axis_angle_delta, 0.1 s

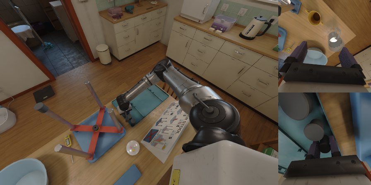R 422 -357 31, 0 0 -100, 65 76 0, 29. L 360 330 310, 0 0 -100, 0 100 0, 94. Base. Camera 188 -67 809, 22 -54 -81, -92 -38 0

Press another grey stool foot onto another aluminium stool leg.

right position: 0.0 0.0 0.7; gripper: 2.1
left position: 0.0 0.0 0.0
base: 0.0 0.0 0.0
